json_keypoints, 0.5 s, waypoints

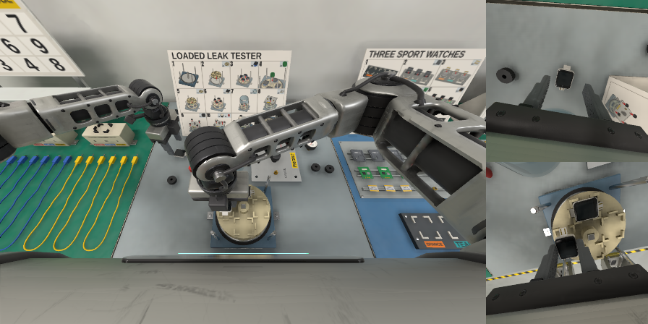R 240 45 131, 0 -1 -100, -1 -100 1, 33. L 480 252 56, 0 0 -100, 98 -18 0, 58. Base. Head 0 58. Camera 109 0 528, 53 0 -85, 0 -100 0
{"right": {"points": [240.0, 45.6, 251.5, 239.8, 71.3, 131.3, 239.2, 18.5, 131.6]}, "left": {"points": [480.0, 251.9, 175.9, 518.0, 245.3, 55.8, 441.4, 259.1, 56.0]}, "base": [0.0, 0.0, 0.000], "head": [0.000, 1.011]}

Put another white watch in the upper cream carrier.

{"right": {"points": [239.8, 46.2, 240.3, 239.5, 56.3, 120.3, 239.3, 36.2, 120.3]}, "left": {"points": [479.0, 250.7, 176.2, 517.4, 244.1, 56.2, 440.8, 257.9, 56.2]}, "base": [-0.2, 0.0, 0.000]}
